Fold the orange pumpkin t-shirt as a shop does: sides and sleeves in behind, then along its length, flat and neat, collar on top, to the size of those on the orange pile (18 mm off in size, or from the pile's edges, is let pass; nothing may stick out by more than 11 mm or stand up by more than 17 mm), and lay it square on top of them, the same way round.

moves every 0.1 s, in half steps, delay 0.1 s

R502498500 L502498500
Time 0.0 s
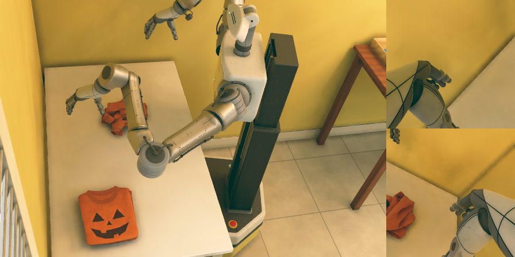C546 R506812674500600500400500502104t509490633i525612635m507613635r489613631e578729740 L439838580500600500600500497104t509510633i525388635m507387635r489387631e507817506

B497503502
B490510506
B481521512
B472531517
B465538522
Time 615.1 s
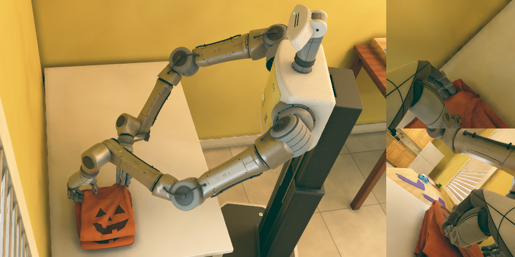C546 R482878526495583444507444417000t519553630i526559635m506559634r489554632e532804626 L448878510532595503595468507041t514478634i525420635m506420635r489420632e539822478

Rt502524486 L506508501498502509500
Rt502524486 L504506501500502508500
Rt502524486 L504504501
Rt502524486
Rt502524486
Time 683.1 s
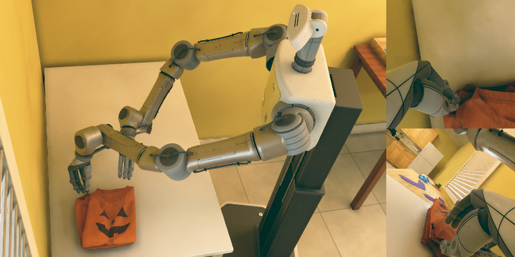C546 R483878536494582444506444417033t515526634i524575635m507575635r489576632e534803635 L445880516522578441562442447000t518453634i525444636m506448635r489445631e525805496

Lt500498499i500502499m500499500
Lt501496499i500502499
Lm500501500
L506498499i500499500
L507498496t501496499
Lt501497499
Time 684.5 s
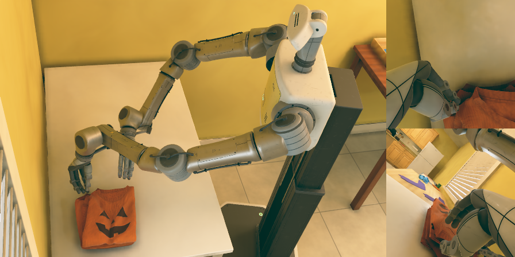C546 R483878536494582444506444417033t515526634i524575635m507575635r489576632e534803635 L445880516522578441562442447000t518456633i526446635m506446635r489445632e526805495

L508490490507488503500t499506501i502490502m501492501r500492501
L509486484510480506500t497518501i503480502m501480503r500481501
L508482482512474508500t496523500i501475500m500477501r500477500
L508484480514472507500i499480499m499484499r500485499e505502460
L508484480514472507500i498489498m499492498r500492499
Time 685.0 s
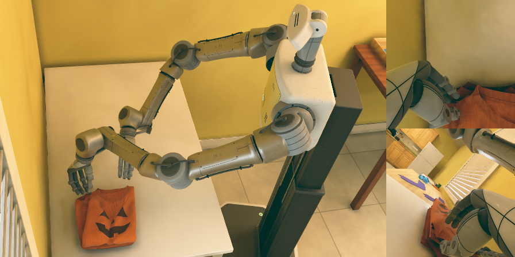C546 R483878536494582444506444417033t515526634i524575635m507575635r489576632e534803635 L447878514526582449571448452025t515471634i528430638m507429637r489428632e527807487

L508488482513470505500t500502500i499497499
L508492482513470505500i499500499r500499500
L508494482512472508500
L509498484510472510500
L509498484510470510500i500501500
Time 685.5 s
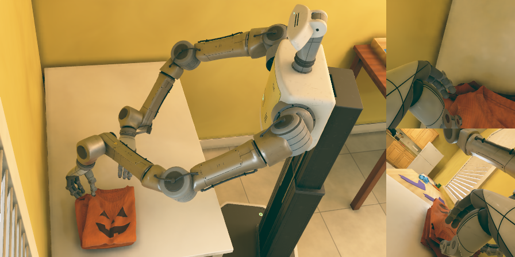C546 R483878536494582444506444417033t515526634i524575635m507575635r489576632e534803635 L448876509532589468584458467043t514479634i525420635m506421635r488420631e531810476

L509498486510470510500t500499500
L509498486510472510500
L508500488510472510500
L508502490510474510500
L507504494508478508500
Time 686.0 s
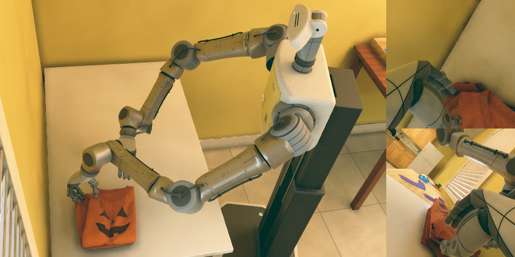C546 R483878535494582444506444417033t515526634i524575635m507575635r489576632e534803635 L449876506530594485594468488041t514478634i525421635m506421635r488420631e537816468

L506512499503486505500
L504520501
L504516501500498502500
hold
hold
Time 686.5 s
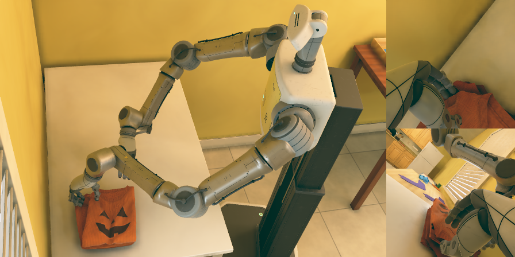C546 R483878536494582444506444417033t515526634i524575635m507575635r489576632e534803635 L450880506527596492596473498041t514478634i525421635m506421635r488420631e540820467

hold
hold
hold
L500498502
hold
hold
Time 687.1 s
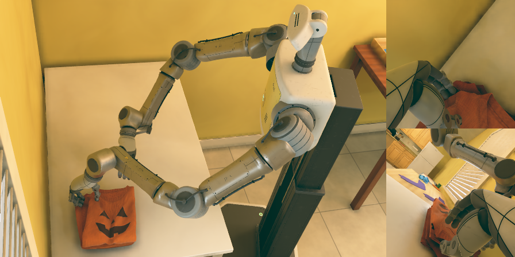C546 R483878535494582444506444417033t515526634i524575635m507575635r489576632e534803635 L450880506527596492596473498041t514478634i525421635m506421635r488420631e540820467

hold
L502500502
L502504502
L502506502500500498500
L502506500
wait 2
